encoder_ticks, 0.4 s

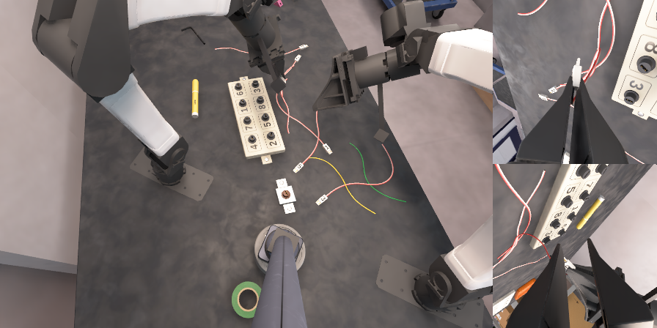R joints 36 19 98 34 39 -16, 313 41 106, -22 81 -55, -84 13 53, 24. L joints 16 -8 120 38 80 50, 355 152 111, 42 -30 -86, -42 77 -48, 6. Camera -105 25 593, 40 19 -90, 43 -90 0
2461,2268,3166,2434,2488,1863,24,2226,1953,3418,2482,2958,2621,6

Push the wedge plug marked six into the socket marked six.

2569,2219,3223,2509,2677,2186,24,2188,1994,3348,2626,3204,2577,0
